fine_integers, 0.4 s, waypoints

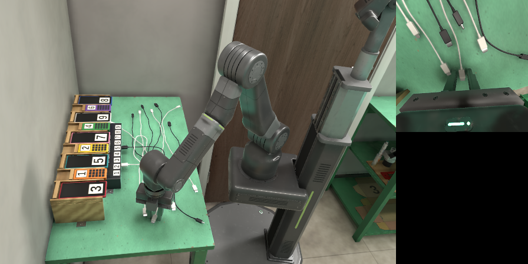R 431 314 15, -1 0 -100, -99 11 1, 24. Camera 335 989 895, -1 -79 -61, -99 -7 11
43069,31420,1532,20928,-23371,-98,2444

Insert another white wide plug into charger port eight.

43016,31431,1520,20922,-23370,-96,44
